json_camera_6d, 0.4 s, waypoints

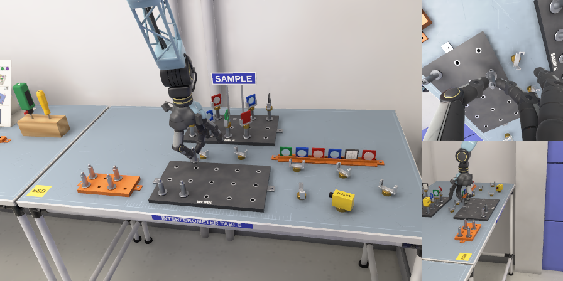R -57 30 1218, 14 82 56, 69 -49 54, 10, tips 0 -19 175, 30 94 176, 0 15 177, -30 95 176. Base. Camera 737, -10 -85 -52
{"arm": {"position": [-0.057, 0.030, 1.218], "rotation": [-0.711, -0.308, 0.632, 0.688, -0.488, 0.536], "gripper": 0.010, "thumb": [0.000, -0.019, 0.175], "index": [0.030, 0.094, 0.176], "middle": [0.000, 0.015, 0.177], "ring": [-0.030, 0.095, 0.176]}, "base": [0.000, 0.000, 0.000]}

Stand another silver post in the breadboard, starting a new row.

{"arm": {"position": [-0.056, 0.041, 1.226], "rotation": [-0.710, -0.301, 0.637, 0.689, -0.481, 0.542], "gripper": 0.000, "thumb": [0.000, -0.007, 0.170], "index": [0.030, 0.094, 0.176], "middle": [0.000, -0.004, 0.169], "ring": [-0.030, 0.095, 0.176]}, "base": [0.000, 0.000, 0.000]}
